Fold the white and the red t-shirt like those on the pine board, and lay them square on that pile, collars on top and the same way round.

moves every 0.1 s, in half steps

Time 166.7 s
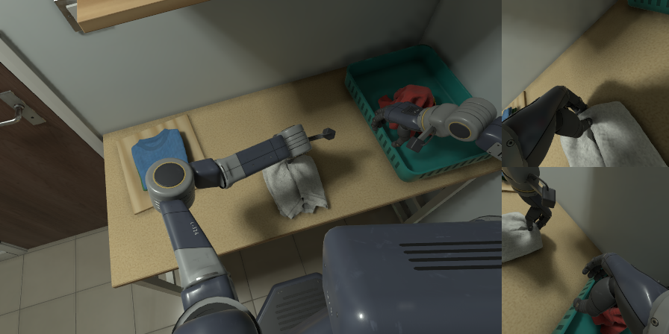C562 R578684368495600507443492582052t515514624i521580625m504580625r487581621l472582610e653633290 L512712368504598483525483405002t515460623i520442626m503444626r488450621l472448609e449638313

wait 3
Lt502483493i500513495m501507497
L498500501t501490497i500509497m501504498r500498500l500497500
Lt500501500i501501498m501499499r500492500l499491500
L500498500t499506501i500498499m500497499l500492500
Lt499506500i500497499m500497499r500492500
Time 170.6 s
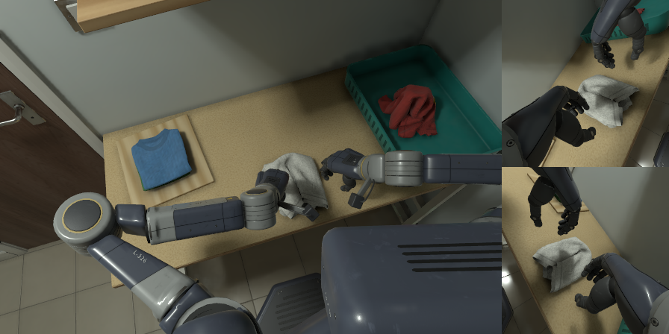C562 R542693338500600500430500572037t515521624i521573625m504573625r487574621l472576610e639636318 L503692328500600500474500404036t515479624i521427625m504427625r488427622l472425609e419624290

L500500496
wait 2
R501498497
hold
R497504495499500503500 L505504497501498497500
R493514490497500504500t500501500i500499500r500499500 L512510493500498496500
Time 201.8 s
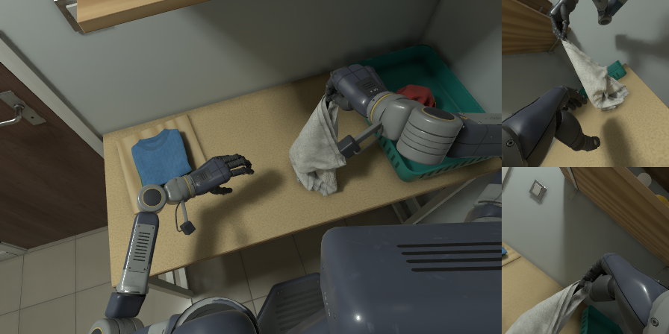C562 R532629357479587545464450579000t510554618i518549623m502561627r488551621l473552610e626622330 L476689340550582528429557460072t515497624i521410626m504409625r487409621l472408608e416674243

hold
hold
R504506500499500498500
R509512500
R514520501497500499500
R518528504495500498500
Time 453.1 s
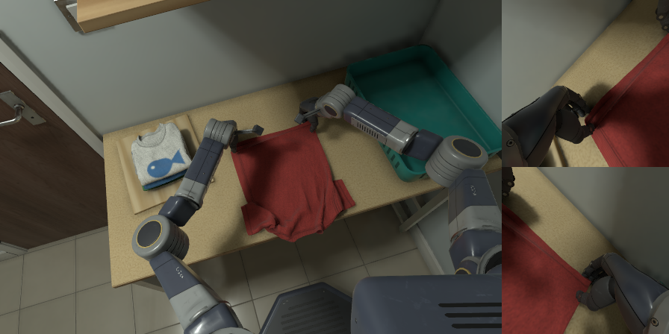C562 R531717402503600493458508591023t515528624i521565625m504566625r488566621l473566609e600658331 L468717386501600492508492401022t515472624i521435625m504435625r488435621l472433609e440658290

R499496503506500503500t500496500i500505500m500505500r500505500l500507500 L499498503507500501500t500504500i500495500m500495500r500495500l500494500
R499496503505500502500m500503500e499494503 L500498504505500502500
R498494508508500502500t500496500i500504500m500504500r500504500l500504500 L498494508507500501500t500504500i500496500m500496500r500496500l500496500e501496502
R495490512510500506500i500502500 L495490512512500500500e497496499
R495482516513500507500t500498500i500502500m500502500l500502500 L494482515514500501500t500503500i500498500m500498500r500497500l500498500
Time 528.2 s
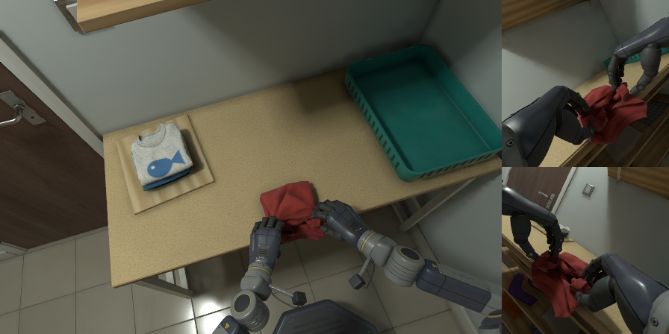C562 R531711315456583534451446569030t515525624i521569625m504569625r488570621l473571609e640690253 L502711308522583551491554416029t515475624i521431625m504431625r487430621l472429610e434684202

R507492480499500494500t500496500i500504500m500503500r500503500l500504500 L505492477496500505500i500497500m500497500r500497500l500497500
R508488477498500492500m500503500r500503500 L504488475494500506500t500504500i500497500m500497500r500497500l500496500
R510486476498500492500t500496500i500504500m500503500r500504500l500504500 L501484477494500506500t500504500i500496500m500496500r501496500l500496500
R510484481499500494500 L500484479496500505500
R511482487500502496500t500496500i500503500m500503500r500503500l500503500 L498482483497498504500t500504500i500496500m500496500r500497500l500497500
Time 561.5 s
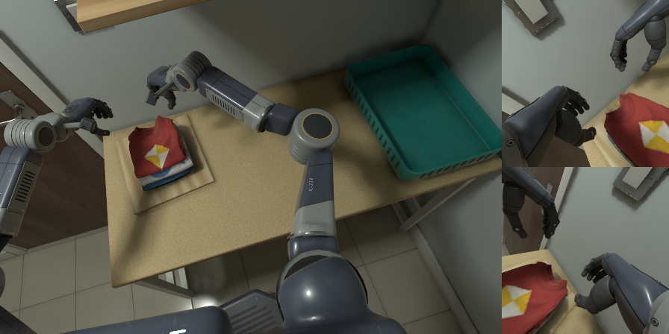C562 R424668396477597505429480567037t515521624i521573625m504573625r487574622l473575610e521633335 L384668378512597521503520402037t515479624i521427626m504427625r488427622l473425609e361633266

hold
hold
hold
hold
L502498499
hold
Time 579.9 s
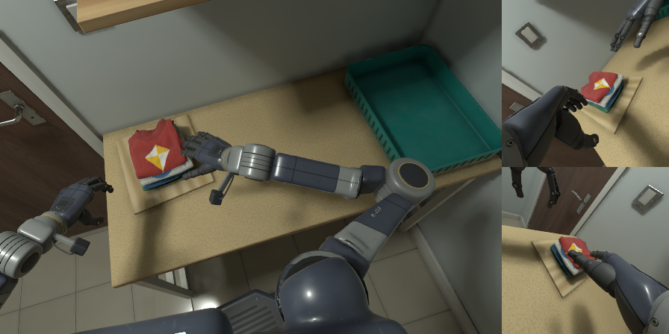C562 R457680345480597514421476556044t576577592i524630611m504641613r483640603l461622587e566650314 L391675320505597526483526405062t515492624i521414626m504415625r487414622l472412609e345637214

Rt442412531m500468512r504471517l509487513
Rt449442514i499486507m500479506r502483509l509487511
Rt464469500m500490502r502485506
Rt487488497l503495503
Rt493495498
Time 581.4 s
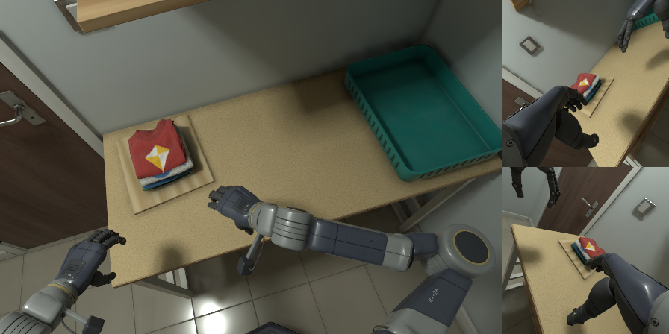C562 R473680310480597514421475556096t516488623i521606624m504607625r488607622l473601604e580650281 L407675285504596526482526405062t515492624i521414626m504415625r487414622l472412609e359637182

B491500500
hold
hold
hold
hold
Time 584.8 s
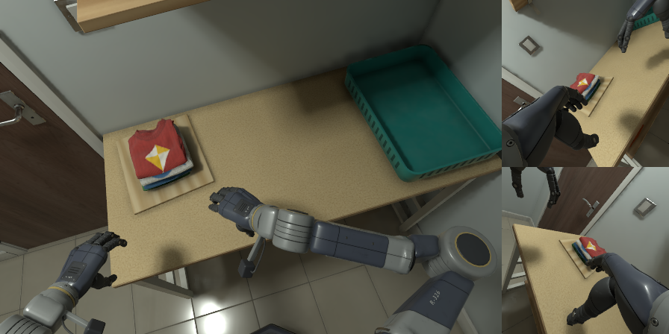C562 R473680310480597514421476557096t516488623i521606624m504607625r488607622l472604602e582650279 L407675285505597526482526405062t515492624i521414626m504415625r487414622l472412609e360637180

done
